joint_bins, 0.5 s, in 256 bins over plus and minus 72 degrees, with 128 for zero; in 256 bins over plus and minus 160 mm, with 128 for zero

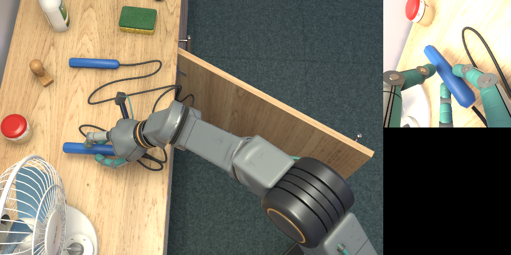R joints -4 39 89 62 36 73, 740 166 796, 54 52 -67, -48 -47 -75, 28, tips 0 -27 147, 18 7 150, -18 7 150. Torso joints 285. Camera 341 237 1779, 28 -25 -93, -67 -74 0

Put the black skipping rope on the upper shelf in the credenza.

143 108 159 143 134 100 23 128 128 128 128 128 128 128 128 128 128
